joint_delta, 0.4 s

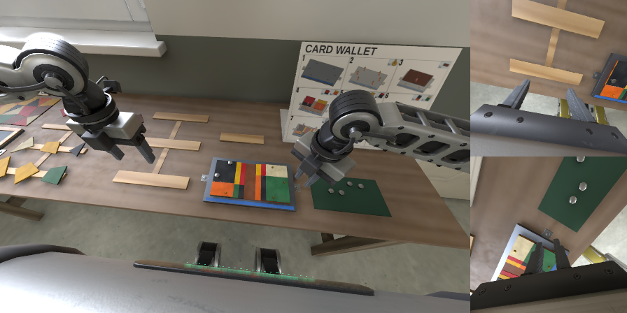R joints 68 49 -77 129 -104 95 -55, 326 -157 64, 0 0 -100, -73 -68 -1, 21. L joints 109 75 -110 133 -87 87 56, 315 275 123, 0 1 -100, -3 -100 -1, 72. Torso joints 331. Base. Head 5 54. Camera 113 7 434, 58 6 -81, 10 -100 0

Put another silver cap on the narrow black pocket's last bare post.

R476690526520520449356500 L500500500500499500500500 B500500500 E499500
